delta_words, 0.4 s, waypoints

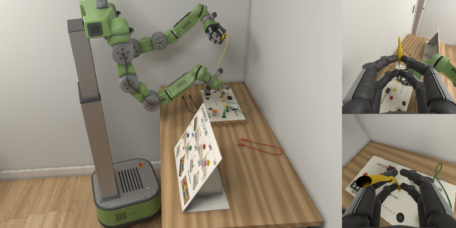R 278 840 1660, 62 66 43, 50 10 -86, 3, tips 18 -9 147, 18 10 147, -18 10 147, -18 -10 147. L 258 555 1727, 40 47 -79, -89 0 -45, 6, tips 18 11 146, 18 -11 146, -18 -5 146, -18 6 145. Base. Camera 980, -2 51 86, 100 5 0

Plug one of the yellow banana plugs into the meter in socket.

R right 23 up 15 near 9 tipnear 1 cw 13 tipright 11 close 1i500500500m500498500r500501500 L right 23 up 10 away 1 tipaway 0 close 6t500489495i501515493m500514493r500486493 B500500500
